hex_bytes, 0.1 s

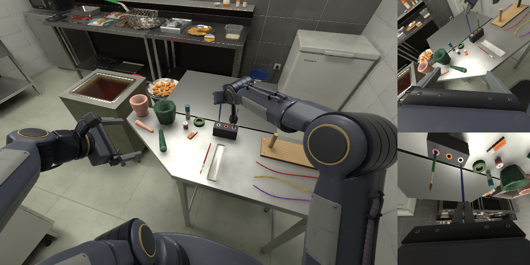R 101 458 610, -12 69 72, -99 0 -17, 5. L -217 404 349, 46 59 66, 54 41 -74, 110. Camera 1542, 0 74 68, 100 0 0

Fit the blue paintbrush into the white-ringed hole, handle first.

8297FD828800800800FFF800800800800800800000
